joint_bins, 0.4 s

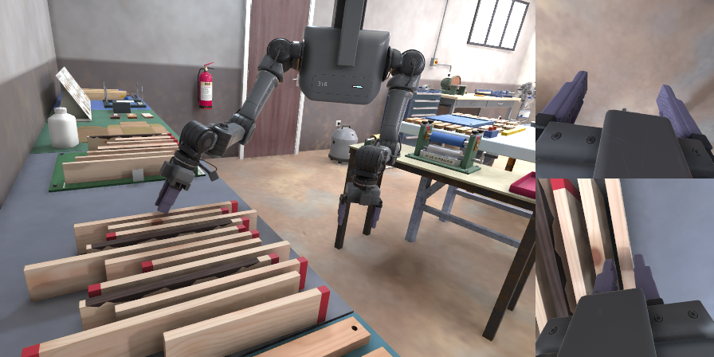R joints 28 21 -3 72 23 -84 31, 617 -510 98, 25 -40 -88, -85 -53 0, 26. L joints 11 -6 -23 91 -3 -104 27, 460 53 26, 0 0 -100, 0 -100 0, 94. Torso joints 541. Base. Camera 1372 -202 489, -93 -4 -35, -7 99 7

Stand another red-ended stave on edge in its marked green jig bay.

127 127 129 126 128 131 128 71 128 128 128 128 128 128 128 255 128 128 128 128
